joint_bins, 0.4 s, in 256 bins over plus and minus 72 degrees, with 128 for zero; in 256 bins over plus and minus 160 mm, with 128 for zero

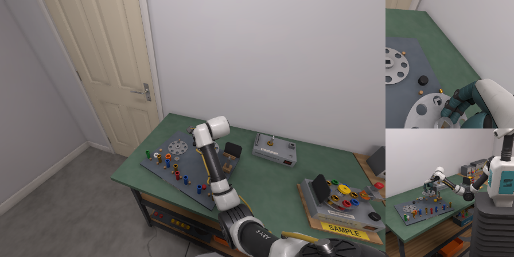R joints 26 7 102 -5 -92 18, 539 -305 996, 0 0 -100, 93 -36 0, 23, tips 15 27 124, 24 64 125, 6 64 125, -10 41 57, -22 41 52. Torso joints 409. Base. Head -22 38. Camera 76 -35 1524, 72 -30 -62, -38 -93 0

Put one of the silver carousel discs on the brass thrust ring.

125 156 126 151 131 141 20 128 128 128 128 128 128 128 128 128 127 129 127 128 128 128 128 128 128 128 128 128
